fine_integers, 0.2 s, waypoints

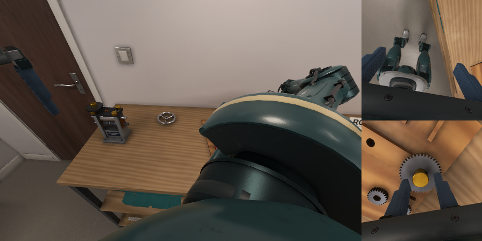R 4 -801 74, 0 -1 -100, -9 -100 1, 38. L 351 -32 445, 0 0 -100, 0 -100 0, 110. Base. Head -54 41. Camera 79 -68 572, 44 -61 -66, -81 -58 0
432,-80121,7392,31278,-1411,74,3836,35100,-3204,44467,31407,5,5,11000,0,0,0,-9470,7217

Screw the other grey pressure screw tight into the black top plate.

432,-80121,6392,31278,-1411,74,3836,35086,-3187,44444,31407,8,7,11000,21,11,1,-9463,7212
